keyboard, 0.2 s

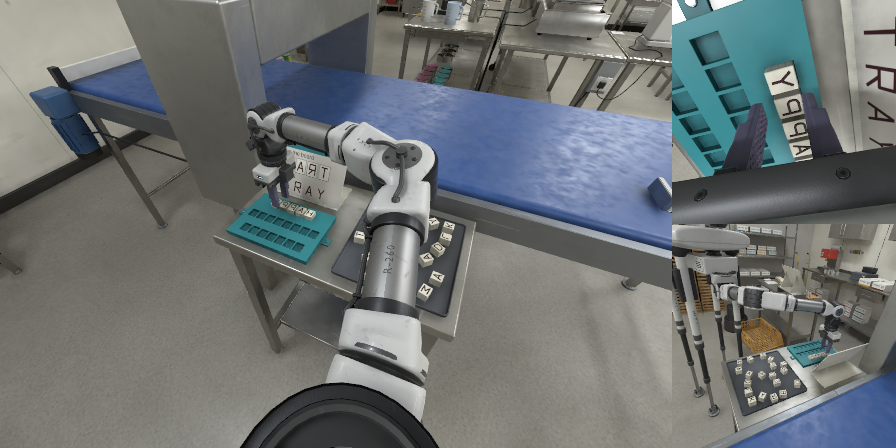R -152 507 592, 0 100 0, 48 0 88, 33. Base. Head 2 46. Camera 559, 0 72 70, 100 0 0

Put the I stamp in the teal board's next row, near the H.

> d31 r5 s24 e6
